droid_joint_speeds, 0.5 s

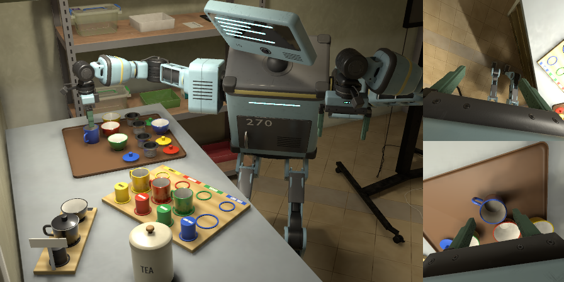R joints -48 42 93 92 83 -99 13, 35 -740 863, -1 -1 -100, -87 -49 1, 76. L joints 149 48 -82 119 -60 105 -104, 391 203 1058, 0 0 -100, 0 -100 0, 110. Torso joints 327. Base. Camera 1619 42 1654, -87 -16 -46, -17 98 0

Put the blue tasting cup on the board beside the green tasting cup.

[0.11, -0.03, -0.21, -0.01, -0.07, 0.15, -0.02, 0.31, 0.00, 0.00, 0.00, 0.00, 0.00, 0.00, 0.00, 0.00, 0.000, 0.000, 0.000, 0.000]
